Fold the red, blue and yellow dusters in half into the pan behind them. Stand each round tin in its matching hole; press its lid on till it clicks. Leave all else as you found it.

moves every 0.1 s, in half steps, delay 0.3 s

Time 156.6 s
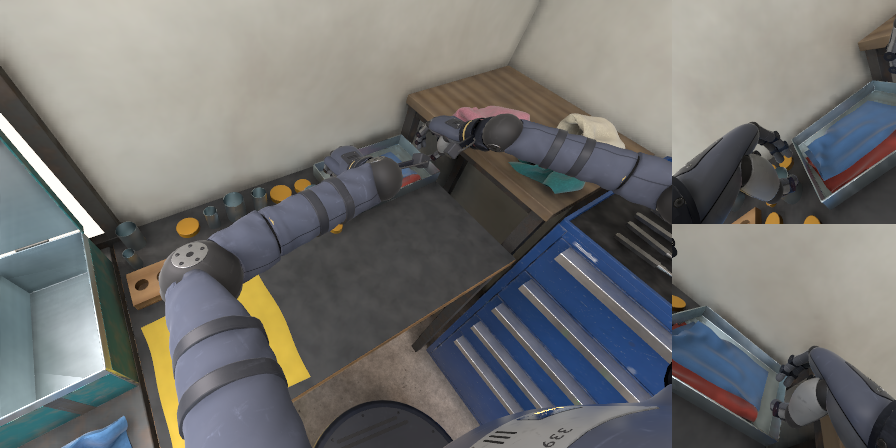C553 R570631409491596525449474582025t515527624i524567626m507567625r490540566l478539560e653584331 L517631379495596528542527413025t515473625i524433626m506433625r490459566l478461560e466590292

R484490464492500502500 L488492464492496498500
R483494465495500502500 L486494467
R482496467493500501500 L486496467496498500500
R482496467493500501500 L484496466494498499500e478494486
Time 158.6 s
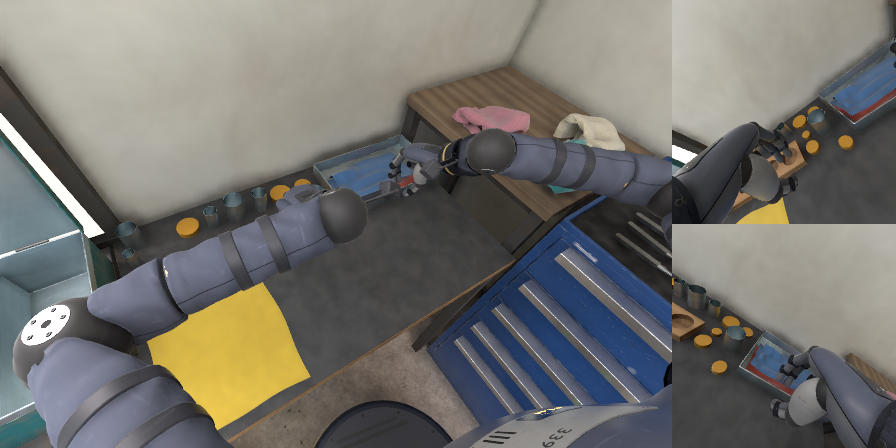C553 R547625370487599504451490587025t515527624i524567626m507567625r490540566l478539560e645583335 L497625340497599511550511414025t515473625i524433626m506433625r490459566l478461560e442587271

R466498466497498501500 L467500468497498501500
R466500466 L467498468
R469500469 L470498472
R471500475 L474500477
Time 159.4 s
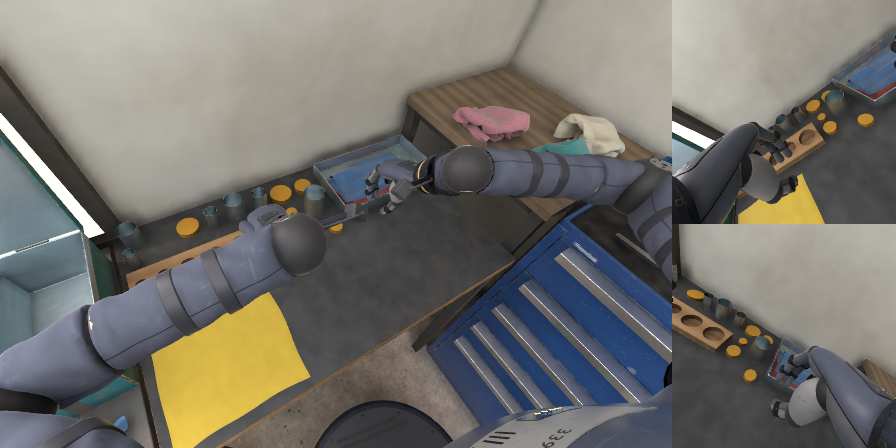C553 R533625357487599502450491586025t515527624i524567626m507567625r490540566l478539560e633586339 L484625328497600509551509414025t515473625i524433626m506433625r490459566l478461560e432585255

R500500500
hold
R498500499t500496500i500504500m500504500 L498500499t500504500i500496500m500496500
R494500494t500487500i500513500m500512500 L492500493498500499500t500512500i500488500m500488500
R484500487498500499500t500480500i500520500m500520500 L483500486t500520500i500480500m500480500
R468498475t500481500i500519500m500519500 L467500473497500501500t500520500i500481500m500481500
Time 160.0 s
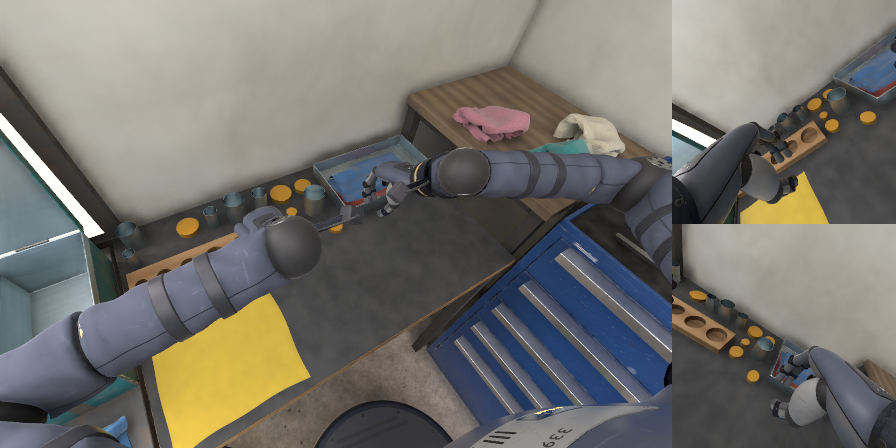C553 R533625357487599502450491586026t515526624i524568626m507568625r490540566l478539560e633585339 L483625327497600509551509414026t515474625i524432626m506432625r490459566l478461560e432585254

R455498466497500501500 L451502460497500501500
R443500458496500500500t500494500 L440504451496500500500
R439500453496500498500 L438504447496500500500
R440500451496498498500e429498504 L440506447496500500500
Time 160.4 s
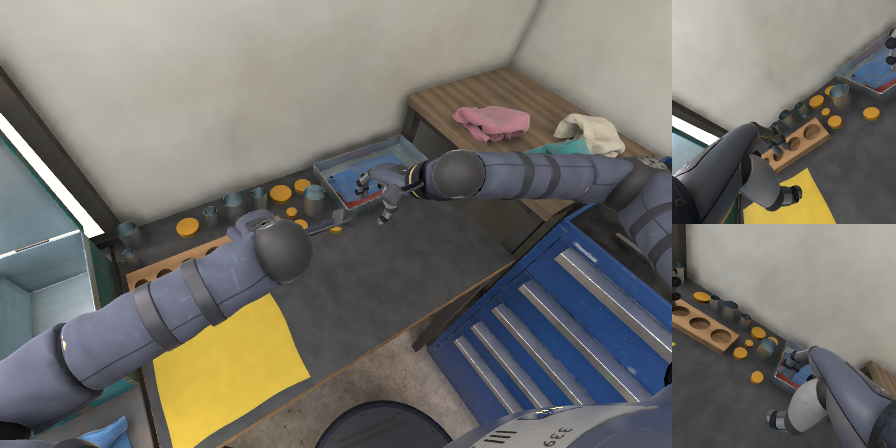C553 R528625353487599501450492586066t515507625i524588626m507588625r490540566l478539560e626586340 L478625323497600507551508414066t515493625i524412626m506412625r490459566l478461560e428583244

R444502453e431496501 L444510449496500500500
R446502452496500500500 L446512452496500500500
R448502453 L450512454496500500500
R450502454498500499500 L453514456496500500500
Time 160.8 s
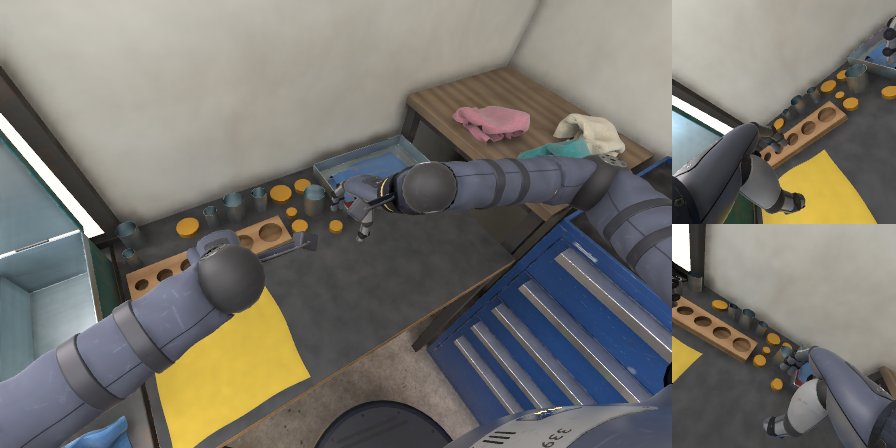C553 R515625343488599498450495586072t515503625i524590626m507590625r490540566l478539560e611587341 L465627312497600504551505414073t515497625i524410626m506410625r490459566l478461560e425579225

R452502455498500499500 L457516458497500501500
R453504456 L460518460497500501500
R457504458498500499500e446500486 L464520462
R459504459e449496485 L467522464497498501500
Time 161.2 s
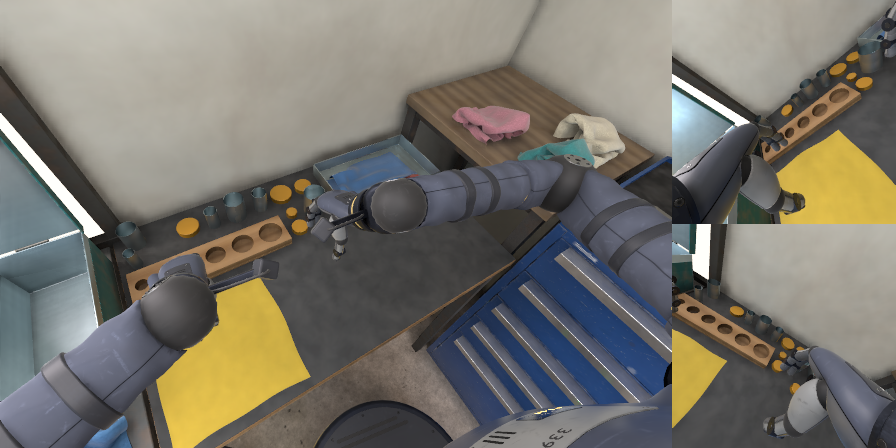C553 R503626333488599496450498586072t515503625i524590626m507590625r490540566l478539560e597588339 L454630302497600501551502414073t515497625i524410626m506410625r490459566l478461560e426574209

R459504459 L471522466
R460506460 L476524469
R463508459498500499500e454490484 L480528471
R465520456499500497500e452492480 L482538470
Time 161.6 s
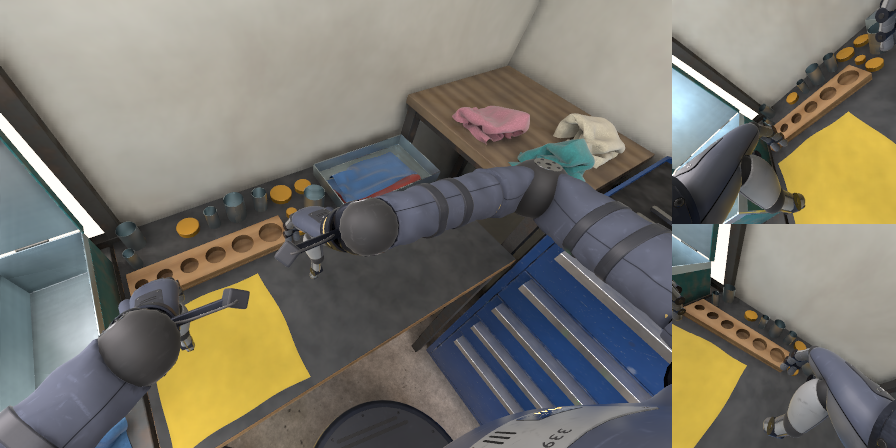C553 R494627323489599495450499586072t515503625i524590626m507590625r490540566l478539560e585588336 L446634294496600499551501414073t515497625i524410626m506410625r490459566l478461560e428569199

R463530455502500496500e449506472 L487552470
R467544457503500495500e453516470 L488564475
R475552463505500496500 L491570479
R486550479 L495564488
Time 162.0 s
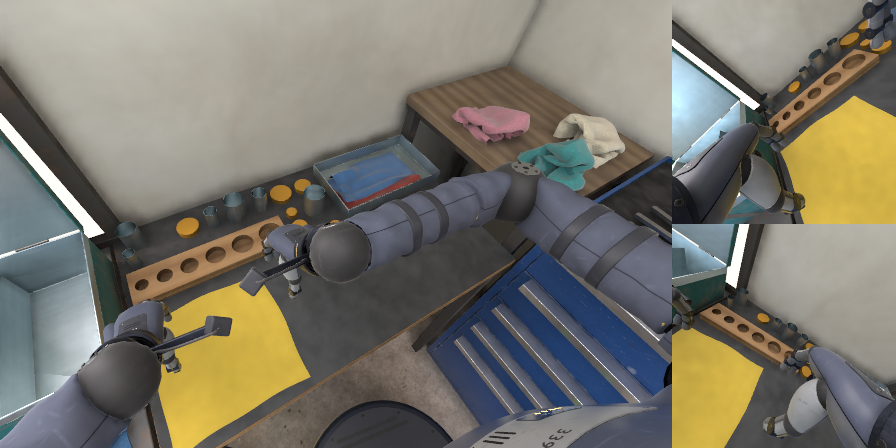C553 R486630314491599495450500586072t515503625i524590626m507590625r490540566l478539560e574588331 L442642287496600499551501414073t515497625i524410626m506410625r490459566l478461560e430567194

R496542491501500498500e496530486 L500552496
R501530498e503528490 L503536499
R501518498 L500520500
R500508500 L500508500
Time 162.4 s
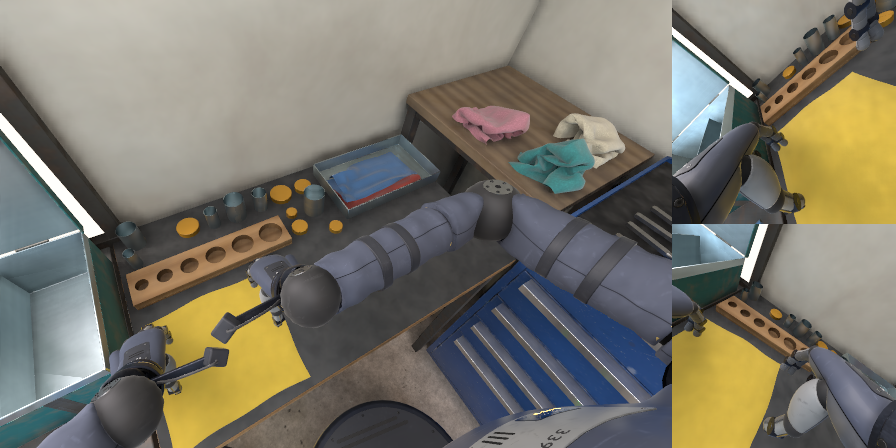C553 R481641308493600497450499586072t515503625i524590626m507590625r490540566l478539560e569593326 L440656283496600499551501414073t515497625i524410626m506410625r490459566l478461560e429569196

hold
L500500500
L500500500
hold
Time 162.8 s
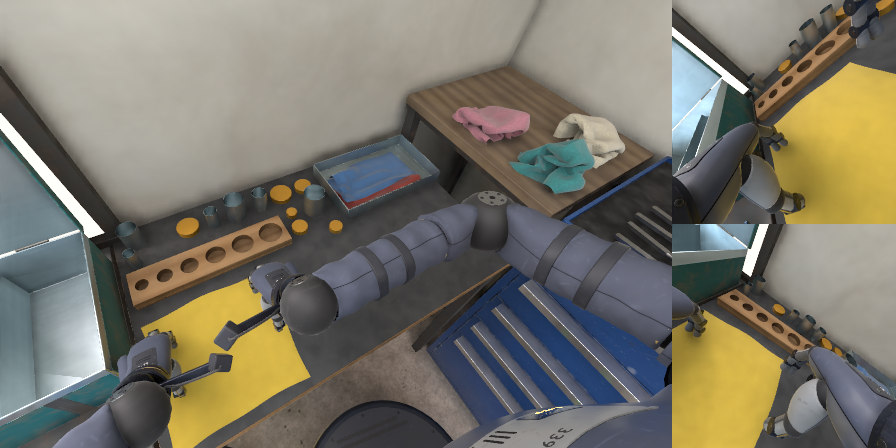C553 R481644308494600497450499586072t515503625i524590626m507590625r490540566l478539560e569596325 L440660283496600499551501414073t515497625i524410626m506410625r490459566l478461560e428570198

hold
L500502500
L500508500
L500510500
L502510501
L502510501
L500508500
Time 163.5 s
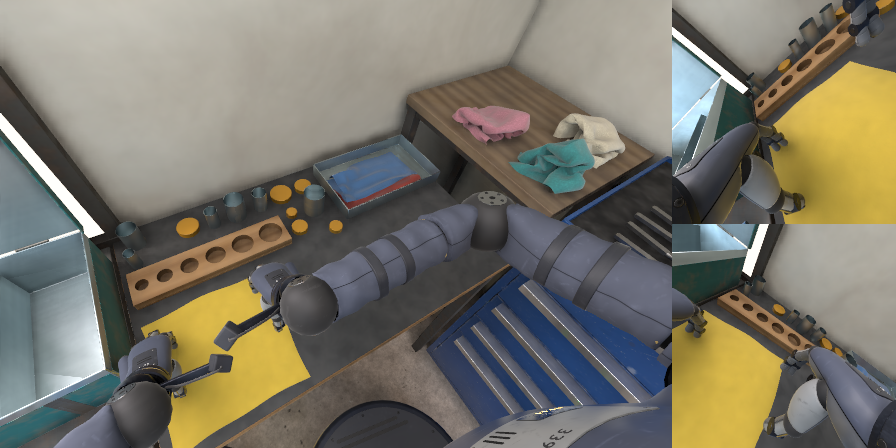C553 R481644308494600497450499586072t515503625i524590626m507590625r490540566l478539560e569595325 L440662283496600499551501414073t515497625i524410626m506410625r490459566l478461560e428571198

Lt500499500
L500508500
hold
hold
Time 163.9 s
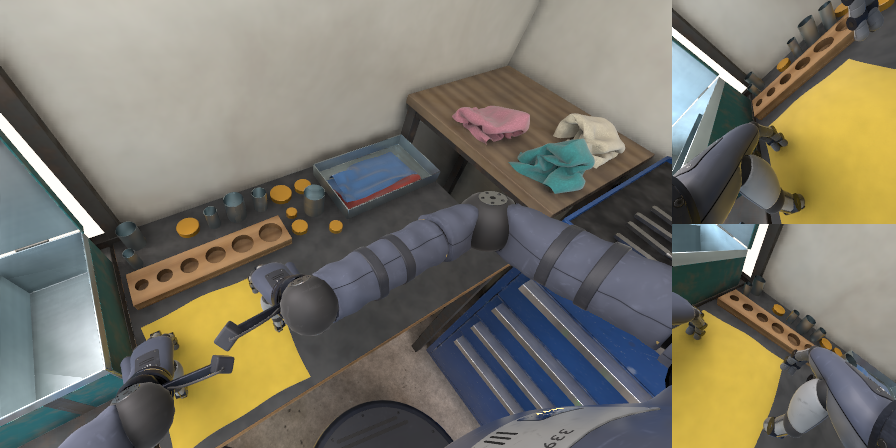C553 R481644307494600497450499586072t515503625i524590626m507590625r490540566l478539560e569595325 L440662283496600499551501414073t515497625i524410626m506410625r490459566l478461560e428571199

Lt500496500i500503500m500504500
Lt500495500i500504500m500505500
hold
Lt501494500i500504500m500505500
Li500505500m500505500
hold
Lt501493500i500505500m500505500
Li500505500
Lt500492500i500505500
Li500505500m500505500
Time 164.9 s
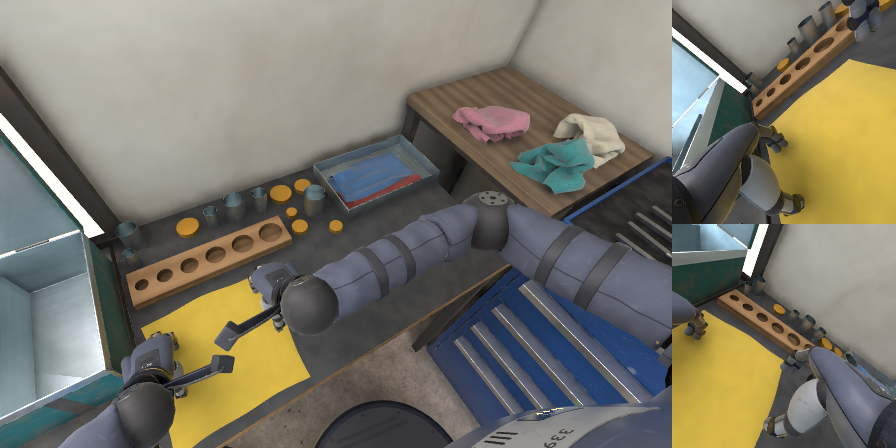C553 R481644308494600497450499586072t515503625i524590626m507590625r490540566l478539560e569595325 L440662283496600499551502414069t515497624i523412625m506414625r490459566l478461560e428572199

Lt500492501i500505500m501500500
Li500505500
Li500505500
Lt501494500i500505500
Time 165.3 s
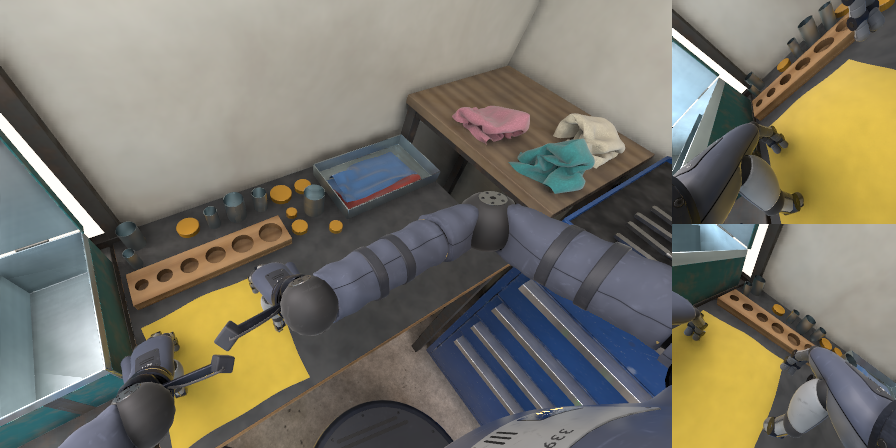C553 R481644308494600497450499586072t515503625i524590626m507590625r490540566l478539560e569595325 L440662284496600500551502414066t514495624i524415625m506415625r490459566l478461560e428572199

Lt501495500i500505500
hold
Lt501499500i500505500
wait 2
Lt501490500m499504500
